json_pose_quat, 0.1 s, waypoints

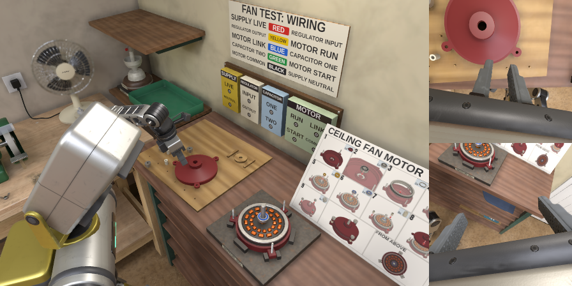R 269 -259 263, 66 47 -59, 74 -52 42, 110. L 314 351 127, 27 6 -96, 22 -97 0, 24. Base. Camera 267 -515 831, 15 78 -60, 97 -24 -7
{"right": {"position": [0.269, -0.259, 0.263], "rotation": [0.015, -0.746, -0.490, -0.452], "gripper": 0.110}, "left": {"position": [0.314, 0.351, 0.127], "rotation": [0.014, -0.984, -0.112, -0.136], "gripper": 0.024}, "base": [0.000, 0.000, 0.000]}

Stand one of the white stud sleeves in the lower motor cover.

{"right": {"position": [0.269, -0.260, 0.263]}, "left": {"position": [0.284, 0.397, 0.116], "rotation": [0.023, -0.975, -0.154, -0.159]}}
